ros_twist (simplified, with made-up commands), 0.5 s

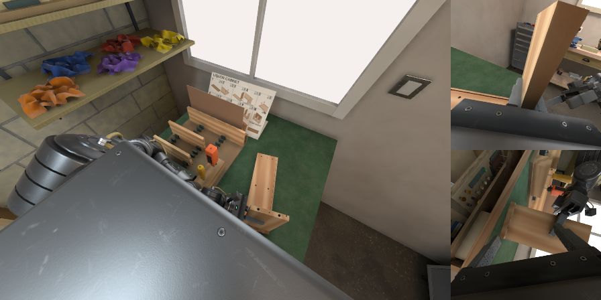R 177 -73 81, 72 67 -18, -19 45 87, 110. L 271 -12 156, 29 -93 -25, -96 -29 0, 15. Base. Head 34 55. Camera 109 38 761, 47 32 -82, 56 -83 0

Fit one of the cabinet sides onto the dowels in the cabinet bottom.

right_twist: {linear: {x: 0.000, y: 0.000, z: 0.000}, angular: {x: 0.00, y: 0.00, z: 0.00}}
right_gripper: {position: 0.110}
left_twist: {linear: {x: -0.002, y: 0.002, z: 0.023}, angular: {x: 0.00, y: 0.00, z: 0.00}}
left_gripper: {position: 0.000}
cmd_vel: {linear: {x: 0.000, y: 0.000}, angular: {z: 0.000}}
head: {pan: 0.00, tilt: 0.00}
